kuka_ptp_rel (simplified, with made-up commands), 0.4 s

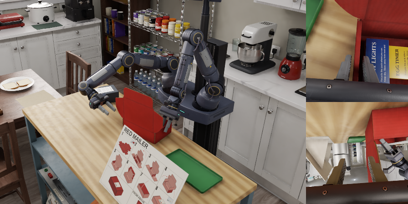R joints 4 70 -15 41 59 97 61, 624 -85 125, -18 92 -34, -98 -19 0, 44. L joints -53 42 -48 133 22 -12 3, 443 170 58, 56 11 -82, 19 -98 0, 22. Torso joints 560. Base. Camera 1497 1282 1075, -58 -66 -48, -76 65 2

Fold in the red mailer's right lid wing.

R: PTP_REL {A1 -0.18, A2 -0.11, A3 0.06, A4 0.40, A5 -0.01, A6 -0.29, A7 -0.12}
L: PTP_REL {A1 0.87, A2 0.29, A3 0.63, A4 -0.26, A5 -0.31, A6 -0.39, A7 0.15}
